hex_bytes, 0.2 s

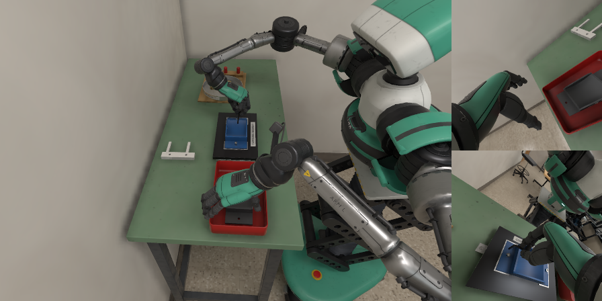R 41 606 817, 8 100 0, 98 -8 -16, 0, tips 15 39 124, 24 53 126, 7 54 125, -10 43 56, -22 42 51. L 8 527 344, 0 100 0, 100 0 -8, 96, tips 15 10 124, 21 -102 125, 4 -104 125, -12 -104 121, -28 -102 104. Base. Camera 695, -1 71 71, 100 2 0

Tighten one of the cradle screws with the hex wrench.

800800800800800800FFF800800800800800800800800800800800800800800800800800800800800800000800800800800800800800800800800800800800800800800800800
